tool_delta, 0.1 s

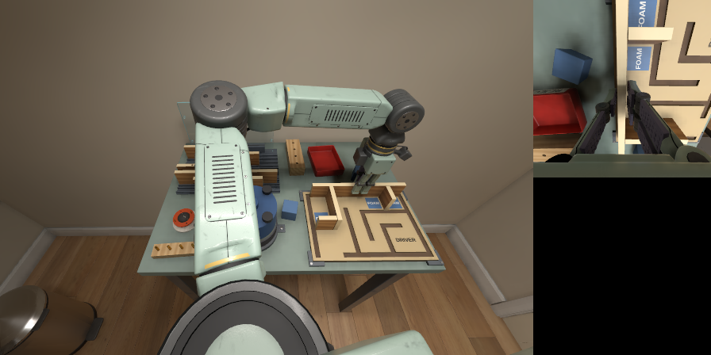R 274 482 391, 0 100 0, 1 0 -100, 16. Base. Head -14 49. Camera 543, 0 75 66, 100 0 0

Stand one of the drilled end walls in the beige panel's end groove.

R500500496500500500510 B500500500 E500500
